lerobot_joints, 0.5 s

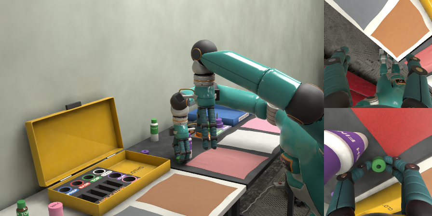R joints 115 73 -69 106 -82 93 133, 519 -203 18, 1 0 -100, -29 96 0, 26, tips 0 -22 145, 12 21 146, -12 22 146. L joints 159 72 -93 86 -58 107 -40, 502 208 247, 0 0 -100, 0 -100 0, 126, tips 0 75 145, 12 -74 147, -12 -74 147. Torso joints 305. Base. Camera 708 1255 597, -8 -97 -24, -100 9 -3
{"right_j1.pos": 115.2, "right_j2.pos": 73.0, "right_j3.pos": -68.9, "right_j4.pos": 105.8, "right_j5.pos": -81.6, "right_j6.pos": 93.5, "right_j7.pos": 133.1, "right_grip.pos": 20, "right_thumb_x.pos": 0.0, "right_thumb_y.pos": -21.8, "right_thumb_z.pos": 145.4, "right_index_x.pos": 11.5, "right_index_y.pos": 20.5, "right_index_z.pos": 146.3, "right_middle_x.pos": -11.5, "right_middle_y.pos": 21.6, "right_middle_z.pos": 146.3, "left_j1.pos": 158.7, "left_j2.pos": 71.5, "left_j3.pos": -92.8, "left_j4.pos": 86.3, "left_j5.pos": -57.8, "left_j6.pos": 107.4, "left_j7.pos": -39.7, "left_grip.pos": 100, "left_thumb_x.pos": 0.0, "left_thumb_y.pos": 75.1, "left_thumb_z.pos": 145.4, "left_index_x.pos": 11.5, "left_index_y.pos": -74.1, "left_index_z.pos": 146.5, "left_middle_x.pos": -11.5, "left_middle_y.pos": -74.1, "left_middle_z.pos": 146.5, "t1.pos": 305.0, "forward.pos": 0.0, "left.pos": 0.0, "turn_left.pos": 0.0}

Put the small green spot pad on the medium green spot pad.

{"right_j1.pos": 121.3, "right_j2.pos": 72.8, "right_j3.pos": -65.7, "right_j4.pos": 102.2, "right_j5.pos": -76.7, "right_j6.pos": 100.9, "right_j7.pos": 132.3, "right_grip.pos": 8, "right_thumb_x.pos": 0.0, "right_thumb_y.pos": -19.2, "right_thumb_z.pos": 144.7, "right_index_x.pos": 11.5, "right_index_y.pos": 18.7, "right_index_z.pos": 146.1, "right_middle_x.pos": -11.5, "right_middle_y.pos": 19.2, "right_middle_z.pos": 146.2, "left_j1.pos": 158.7, "left_j2.pos": 71.5, "left_j3.pos": -92.8, "left_j4.pos": 86.3, "left_j5.pos": -57.8, "left_j6.pos": 107.4, "left_j7.pos": -39.7, "left_grip.pos": 100, "left_thumb_x.pos": 0.0, "left_thumb_y.pos": 75.1, "left_thumb_z.pos": 145.4, "left_index_x.pos": 11.5, "left_index_y.pos": -74.1, "left_index_z.pos": 146.5, "left_middle_x.pos": -11.5, "left_middle_y.pos": -74.1, "left_middle_z.pos": 146.5, "t1.pos": 305.0, "forward.pos": -0.1, "left.pos": -0.1, "turn_left.pos": 0.0}
